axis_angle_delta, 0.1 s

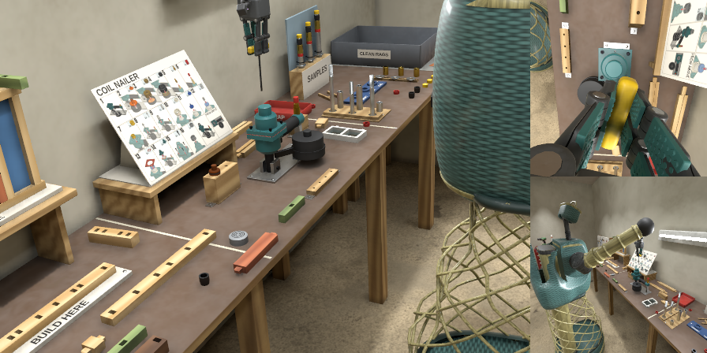R 727 -206 396, 0 0 -100, 92 -38 0, 17. Base. Camera 13 1521 845, 35 -84 -42, -93 -35 -9

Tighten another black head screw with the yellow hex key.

position: -0.8 1.0 0.2; rotation: 0.00 0.00 1.00 23.0; gripper: 0.0
base: 0.0 0.0 0.0
